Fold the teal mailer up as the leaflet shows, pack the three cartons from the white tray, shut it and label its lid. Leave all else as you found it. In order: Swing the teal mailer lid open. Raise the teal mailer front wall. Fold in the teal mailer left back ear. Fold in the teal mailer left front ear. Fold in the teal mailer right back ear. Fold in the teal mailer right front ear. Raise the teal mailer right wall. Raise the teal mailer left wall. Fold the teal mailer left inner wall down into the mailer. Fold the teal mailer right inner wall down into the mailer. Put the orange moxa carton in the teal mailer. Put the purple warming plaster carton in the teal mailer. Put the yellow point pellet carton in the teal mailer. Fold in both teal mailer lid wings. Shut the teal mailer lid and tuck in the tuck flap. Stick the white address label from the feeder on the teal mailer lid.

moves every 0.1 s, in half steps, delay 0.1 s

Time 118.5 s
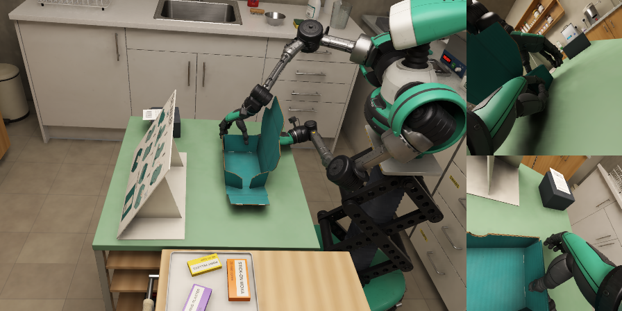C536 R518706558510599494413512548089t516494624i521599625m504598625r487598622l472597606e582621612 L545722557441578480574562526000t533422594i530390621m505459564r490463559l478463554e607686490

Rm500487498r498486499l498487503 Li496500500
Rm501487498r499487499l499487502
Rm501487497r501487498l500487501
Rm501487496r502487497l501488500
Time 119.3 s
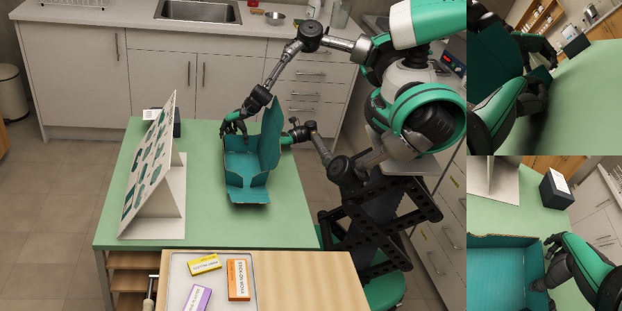C536 R518706558510599494413512548072t516494624i521599625m504564620r487561618l470565612e582621612 L545722557441578480574562526000t533422594i529390621m505459564r490463559l478463554e607686490

Rm501490493r501489494l504490497
Rm500491495r501491496l503493497
Rm500491492r502490493l502495497
Rm500491492r502491492l504490495 Li496500500
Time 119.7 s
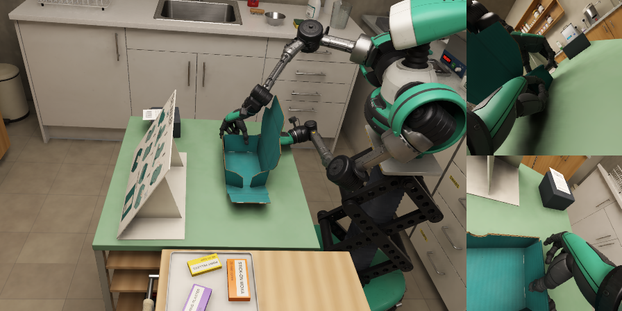C536 R518706558510599494413512548065t516494624i521599625m505548611r488545611l476549608e582621612 L545722557441578480574562526000t533422594i529390622m505459564r490463559l478463554e607686490

Rm500492491r502491492l504491495
Rm500493491r501492491l504491494
Rm500493491r501492491l505492493
Rm500494490r501493491l504493494
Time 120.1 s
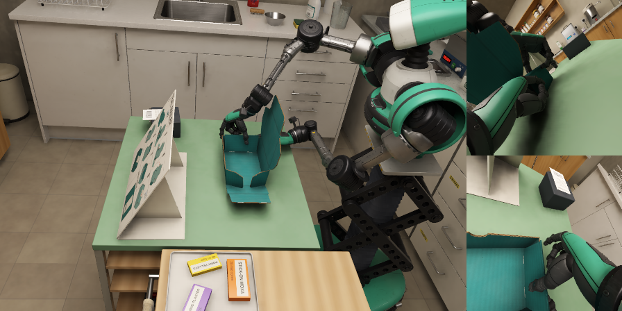C536 R518706558510599494413512548059t516494624i521599625m505538600r491534600l480539602e582621612 L545722557441578480574562526000t533422594i529390621m505459564r490463559l478463554e607686490

Rm500495490r501494490l504495494
Rm500495490r501494490l503497496
Rm500496491r500496491l503498496
Rm500498493r500498493l503499497
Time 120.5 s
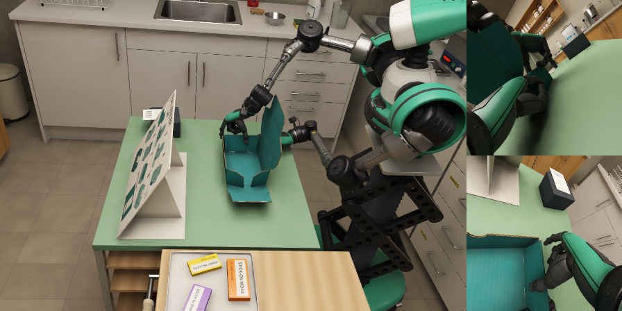C536 R518706558510599494413512548056t516494624i521599625m505531588r492526589l481531595e582621612 L545722557441578480574562526000t533422594i528390621m505459564r490463559l478463554e607686490

Rm500500495r500500495l503500497
Rm500501496r500500495l503500497
Rm500503498r500502498l502502499 Li497500500
Rm500502496r500501496l502502499
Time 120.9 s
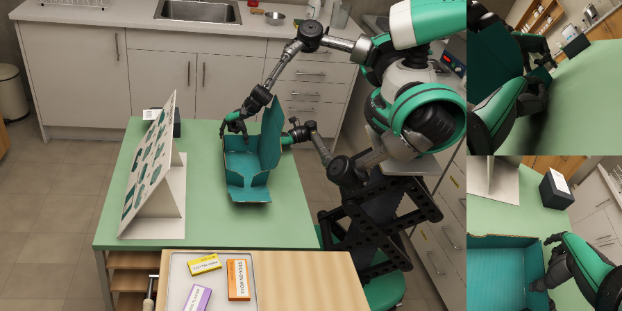C536 R518706558510599494413512548056t516494624i521599625m505530578r492525580l482529589e582621612 L545722557441578480574562526000t533422594i528390621m505459564r490463559l478463554e607686490

Rm500502496r500500495l502499496
Rm500501496r499500495l503498495
Rm500502496r499501495l503499495
Rr499501496l503500496
Rm500502497r500502496l502500496
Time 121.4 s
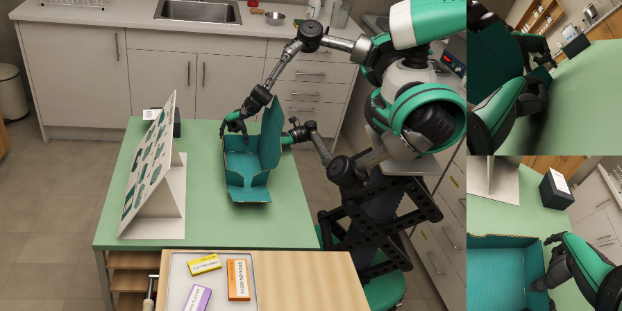C536 R518706558510599494413512548057t516494624i521599625m505533572r492526573l482527584e582621612 L545722557441578480574562526000t533422594i529390621m505459564r490463559l478463554e607686490

Rm500502497r500502497l502500496
Rm500502497r500502497l502500496
Rm500503497r499502497l502500496
Rm500503497r499502497l502500496
Rm500503497r499502497l502500496
Rm500503497r500502497l502501496
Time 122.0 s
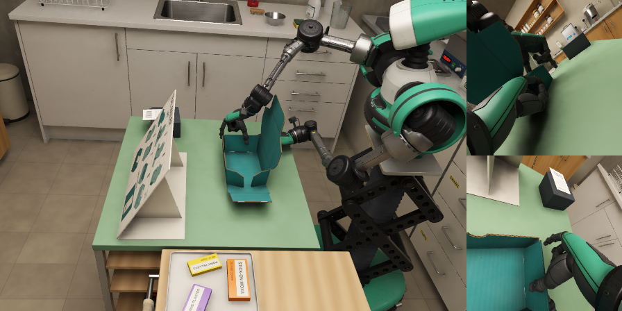C536 R518706558510599494413512548059t516494624i521599625m505538566r491530566l482527577e582621612 L545722557441578480574562526000t533422594i529390621m505459564r490463559l478463554e607686490

Rr500502497l502501496
R500498500507494501500r500503498l502501496
R501494497518490508500r499503498l501501496
R500492494526484511500r499503498l501501496 Li498499500
R500492489525476509500r499503498l501501496e491482473
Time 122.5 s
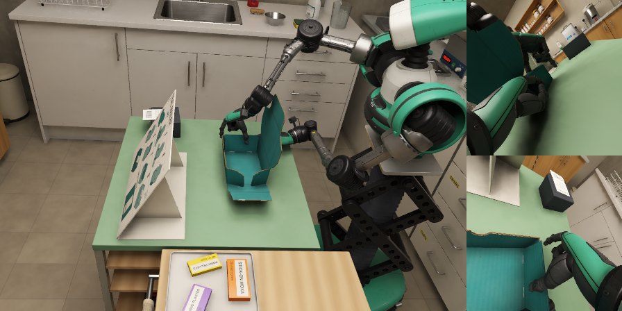C536 R518705558508600500412507546061t516494624i521599625m505540564r491534562l482528571e582621611 L545722557441578480574562526000t533422594i529390621m505459564r490463559l478463554e607686490

R499494487521470509500r500503498l501501496e494482481
R499496487518468508500r500502498e497486488 L498502494
R498498490513466506500l501501497e502486499
R499500492507464501500l501502497
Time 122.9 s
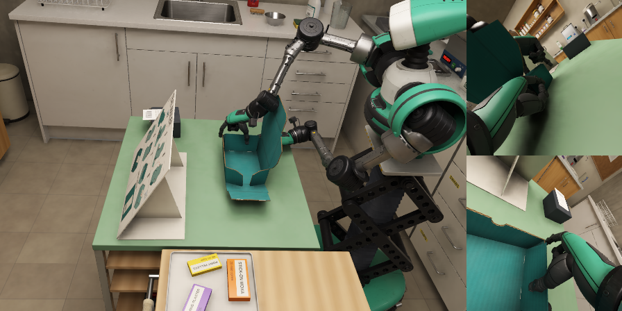C536 R518703555500599516405495531060t517494624i521599625m505540564r491537559l482529567e580618606 L545722557441578480574562526000t533422594i529389621m505459564r490463559l478463554e607686490

R500502494502462499500l501502497 Li496500499
R500504494499462498500l500502497
R500504494499462498500l500502497
R501504493502460499500l500502497 L500502496i495501500
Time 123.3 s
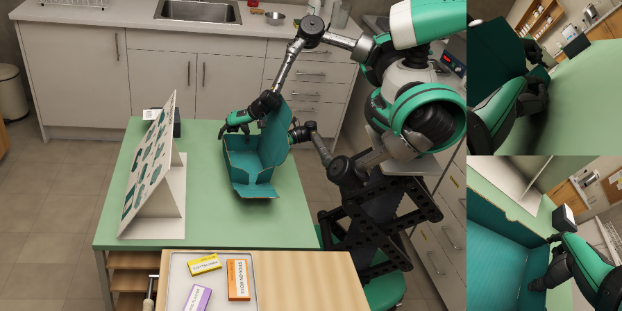C536 R517703553495598517400494507061t519494624i521599625m505540564r491538558l482531563e581616609 L545722557441578480574562525000t533422594i530390621m505459564r490463559l478463554e607686490

R501502497502468499500l500502497
Rt490502500l500502497
Rl500502497 Lm500501500
Rt488501500i500501500l500502497 Li494502501
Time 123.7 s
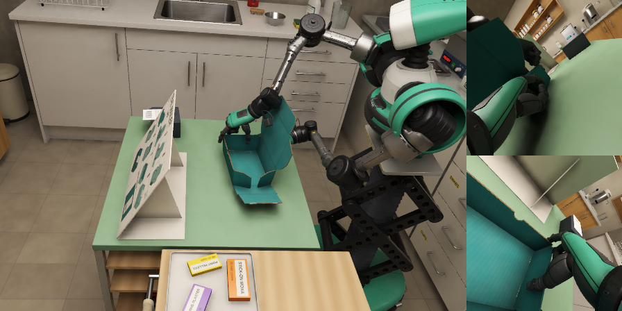C536 R517703552493598517401495489061t521494624i521599625m505540564r491538558l480533560e583616612 L545722557441578479574562525000t533422594i530390620m505459564r490463559l478463554e607686490

Rl500502497
R500504504501494502500 L500502494
R500506504501490502500l500502498 Li494502501
R501508504502488499500 Li494502502m500499500
R500510504502488499500 L499504492
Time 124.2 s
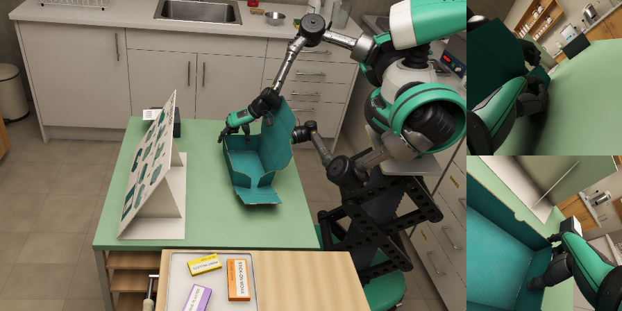C536 R517703551492598516401494487062t521494625i521601625m505540564r491538558l479536555e583616613 L545722557441578479574562525000t533422594i530390621m505460564r490463559l478463554e607686490

R500512504502488499500 Li493501501
R500512504503488501500 L501504491i493500500
R500512504503488501500e506510515 Lm500500501
R500512506503488501500e504520516 L501504491
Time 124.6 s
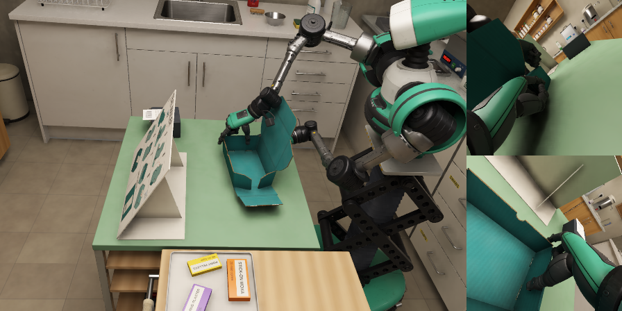C536 R517704551492599515402495482062t521494625i521601625m505540564r491538558l479537555e583616613 L545722557441578480574562525000t533422594i530390622m505460563r490463559l478463554e607686490

R501512508501488502500 L499504492
Rm501500500 Li492501500
R499510509503494501500
hold
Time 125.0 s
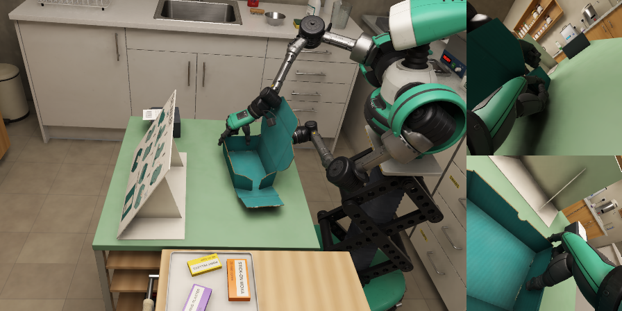C536 R518704550491599515403495477062t523493625i521602625m505540564r491538558l479537555e584618615 L545722556442579480575562525000t533422594i530390621m505460564r490463559l478463554e607687489

Rm499500500
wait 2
R501512508 Li491501500
R501516508m500501500
R501520508m501501500
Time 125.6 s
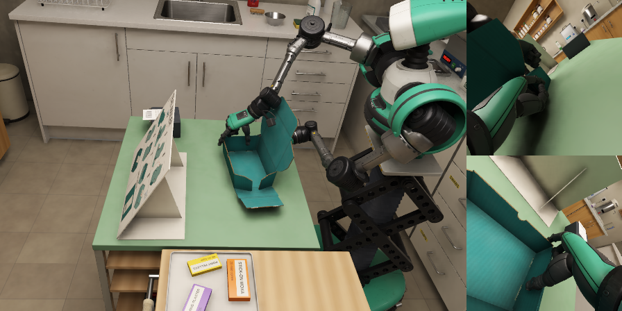C536 R518704550492599515403495478062t523493625i521602625m505540564r491538558l479537555e583618615 L545722556442579479575562524000t533422594i530390621m505460564r490463559l478463554e607687489

R499522509 Lm500499501
R502526510m500499501
R502528510 Li491500501
R502530510
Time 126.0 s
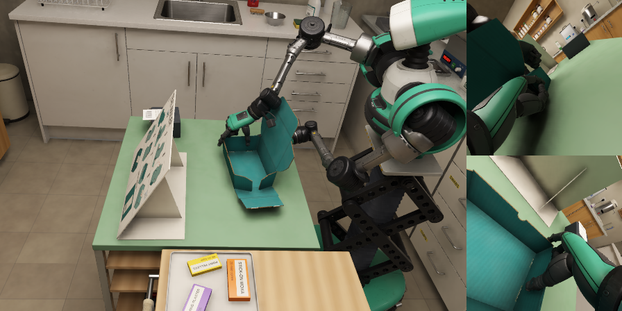C536 R517705550491598515403494478063t523493624i521602625m506540563r491538558l479537555e583619615 L546722556442579480575562524000t533422594i529390621m505460563r490463559l478463554e607687489

Rm499500501 Lm500500502
Rm499501501 Li491499500
Rm499502501
Li491501500
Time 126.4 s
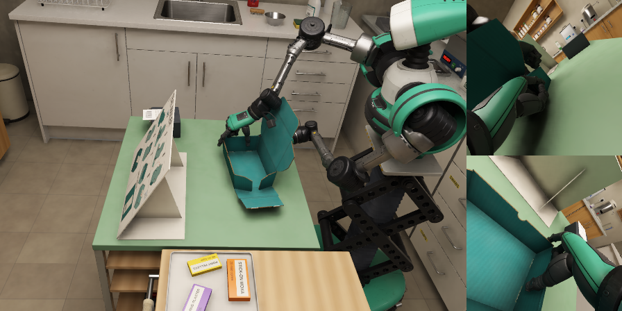C536 R517705550490598515403494478063t523492624i521602625m505539564r491538558l479537555e583620615 L546722556442579480575562524000t533422594i529389622m505460564r490463559l478463554e607687489

Li491501500
Li491500499
Lm500499500
hold
R502530510 Li491501500
R502534510
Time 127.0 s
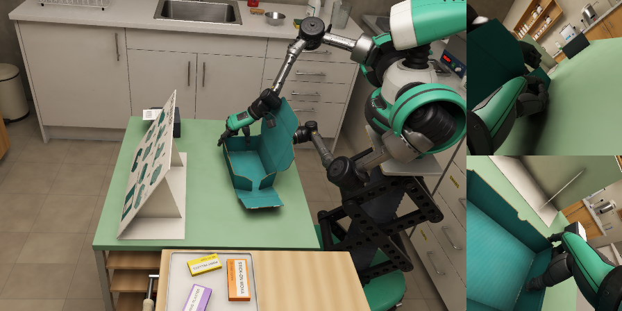C536 R517705550490598515403493478064t523492624i521602625m505541563r491538558l479537555e583620615 L546722556442579480575562524000t533422594i529390621m505460564r490463559l478463554e607687489

R502536510
Li491501500
hold
hold
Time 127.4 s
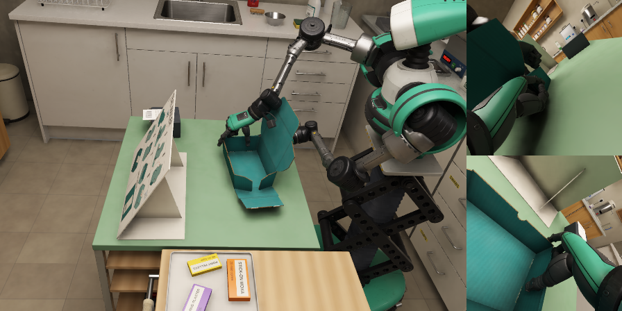C536 R517705550489598514403493478064t523492624i521601625m505540563r491538558l479537555e583620615 L546722556442579479575562524000t533422594i529390621m505459564r490463559l478463554e607687489

R504534509503498497500 L497502493
R503534507503504497500 L498502494
R502532506503506497500 L496502495
R502532506504508494500m501500501 L497502497i491502500
R502530506504510494500m502499501 L497502497
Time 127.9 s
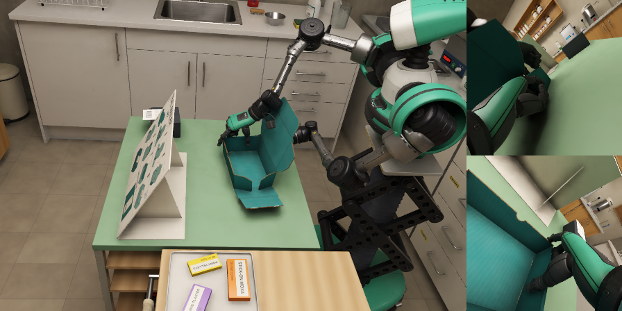C536 R517705550489598515402492482064t520491624i521601625m504541563r491538558l479537555e583621614 L546722556442579479575562524000t533422594i528390621m505460564r490463559l478463554e607687489

R501530504502510495500m503499502 L496502500
R503528503502510495500m502500503
R503526503502510495500m501501503 L496502500
R503526503502508495500m498503502 L497502499i494502500
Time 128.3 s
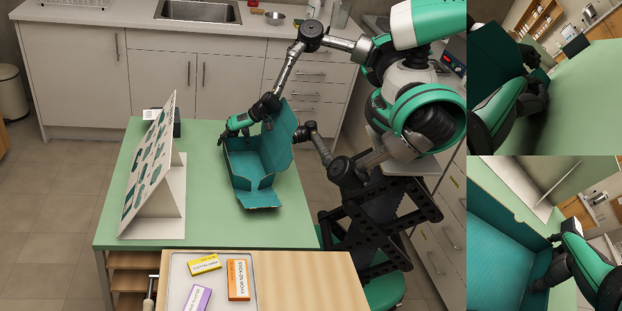C536 R517706550491598516401492491063t515492624i521601625m507539564r491538558l479537555e582621612 L545722557442579480575562525000t533422594i526390621m506460564r490463559l478463554e607687490

L497502499
Li495502501m500500501
Li496503501
hold
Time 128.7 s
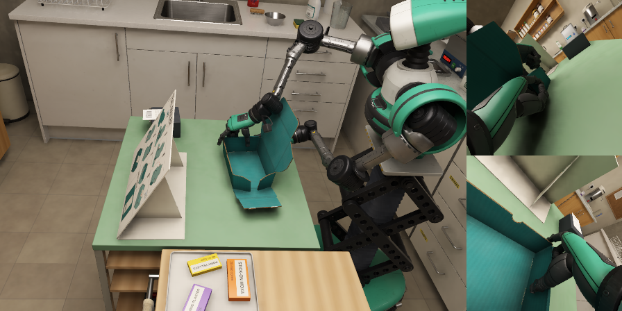C536 R517706550491598517400492495063t514492624i521601625m506541564r491538558l479537555e582622611 L545722557442579480574562526000t533422594i525391621m506460564r490463559l478463554e607686490

Li497501501
hold
R501522502 Li498501501
R501516502e498498494 Li498500500
R501510502e498496494 Li499500500
R501506502e500496500
R500500500500498496500m500499499e503492501 Li500500499
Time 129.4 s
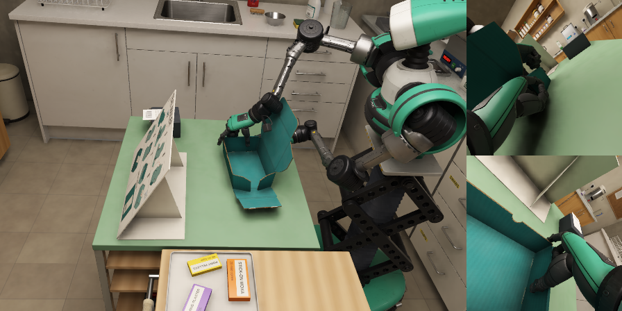C536 R517706550492598517400493495063t514493624i522601625m506541564r491538558l479537555e581621610 L545722557442579479574562526000t533422594i525391622m506460564r490463559l478463554e607687491

R500494500m499498498e503490503
R500492500m499497497 Li501500500m500499500
Rt495500499m499497498 Li501501501
Li501501501
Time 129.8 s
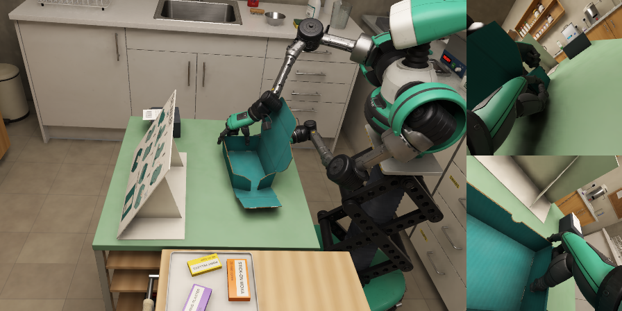C536 R517704550493598517400494495061t514494625i522601625m505539563r491538558l479537555e582620611 L545722557442578479574562526000t533422594i527390621m506460564r490463559l478463554e608686491

Rt495501500m501501501
Li500501500
hold
hold
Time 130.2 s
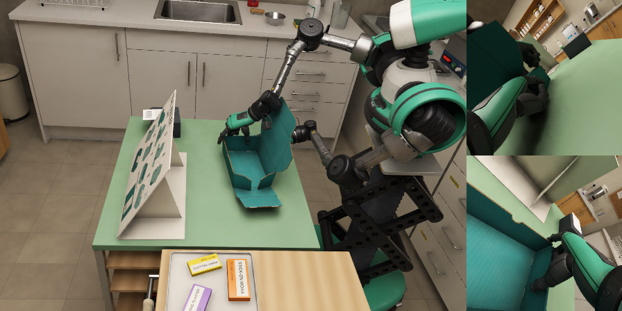C536 R517704550494598517400494495061t513494625i521601625m505539563r491538558l479537555e582620611 L545722557442578479574562526000t533422594i529390621m506459564r490463559l478463554e608686491

R502502499500496500500 Lm500501500
R501502497500490500500
R500502496500486500500
R500500496500486500500
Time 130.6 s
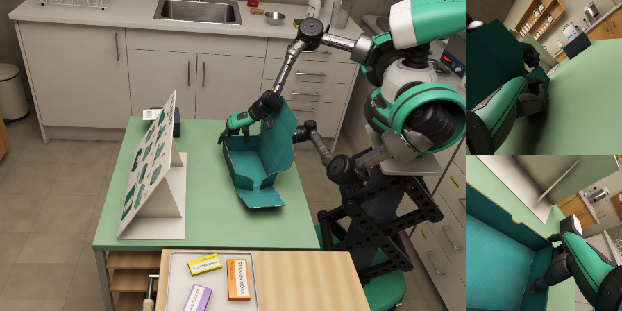C536 R518704549493598517401494491061t513494625i521601625m506539563r491538558l479537555e582619611 L545722557442579479574562526000t533422594i529390621m506460564r490463559l478463554e608686491

R501504497500488500500
R502510499m499502501 L501502497
R502516499m499503502 L500502496
R500518500 L501502493
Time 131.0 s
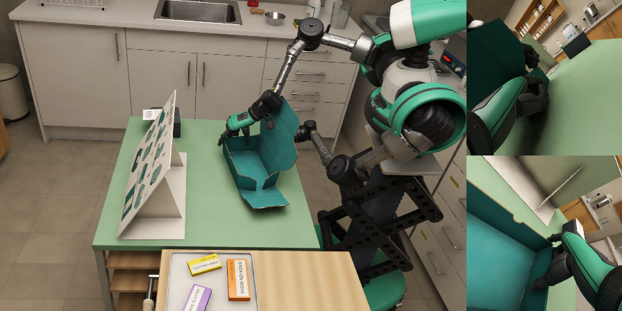C536 R518705548492598516401494485062t513494625i521601625m505540564r491538558l479537555e582620612 L545722557442579479574562526000t533422594i529391621m506460564r490463559l478463554e607686491

R501518502 Li499499500
R501522502m500500502 Li498499500m500499501
R501528502m501499502
R503532501 Li497500500
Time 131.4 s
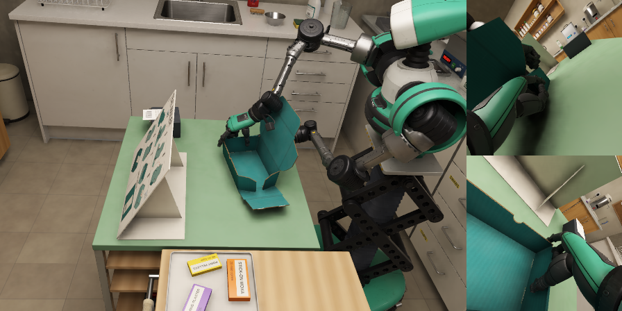C536 R517705548491598516401493485063t513493624i521601625m505541564r491538558l479537555e582621612 L545722556442579479574562526000t533422594i531390621m506460564r490463559l478463554e607686490

R503534503m501499500 Li496500500
hold
Rm499500499
R504532505501500493500m498501500 Li495500501
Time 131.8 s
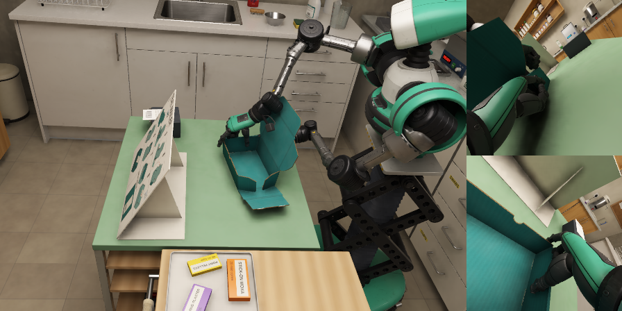C536 R517706548489598516401492485063t512492624i521601625m506539563r491538558l479537555e582621612 L545722556442579479574562526000t533422594i530390621m506460564r490463559l478463554e607686490

Rm497502501
Rm498503502
Li496499500
Lm500500499
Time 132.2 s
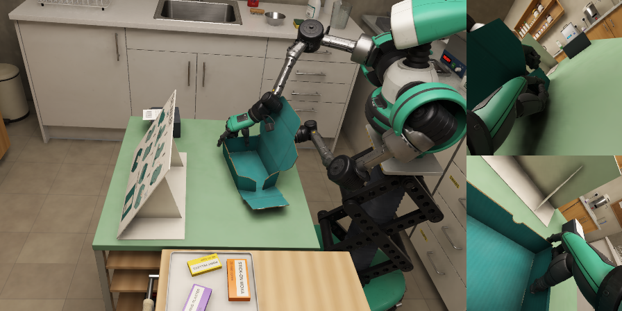C536 R517705548490598516401492486064t513492624i521601625m504541563r491538558l479537555e582621611 L545722556442579479574562526000t533422594i529389621m506460564r490463559l478463554e607686490

hold
R505528502 Li495500500
R505518502 Li495501500
R505508502 Lm500500501
R503500501
R501490502m503497500e499486498 Li497501500
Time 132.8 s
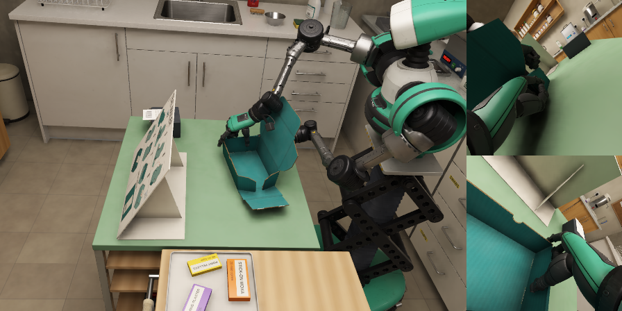C536 R518705548491598516401493486063t514494625i521601625m504542564r491538558l479537555e582621612 L545722557442579479574562526000t533422594i528388621m506460563r490463559l478463554e607686490

R501482502t494500499m503496499e503478503 Li497502500
R501484502502494499500t494499499m503495498 Li498503500
R500490500500492500500t494500499m502497499 Li498504501
R501498497499488498500m500501500
